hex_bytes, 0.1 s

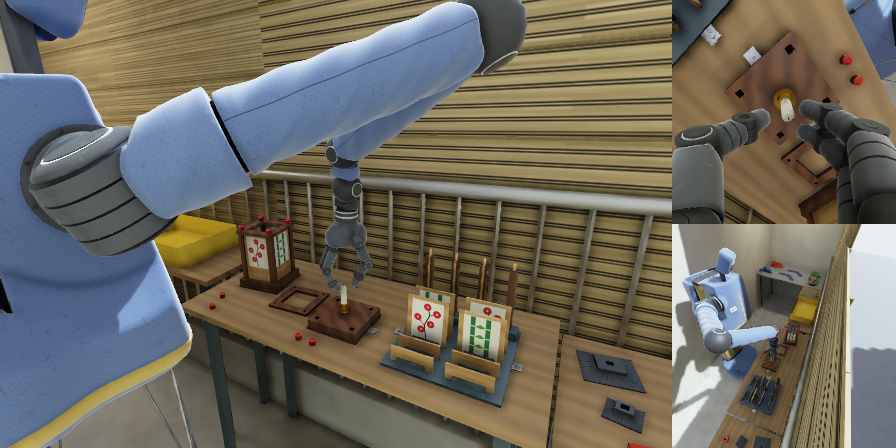R 7 474 938, -5 100 -1, -96 -5 -26, 32, tips 0 -28 176, 15 26 178, -15 27 178. Base. Camera 595, -1 31 95, 100 4 0

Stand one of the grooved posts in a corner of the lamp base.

82C79E7697FE80875FCA1800800800800800800800800800800800800
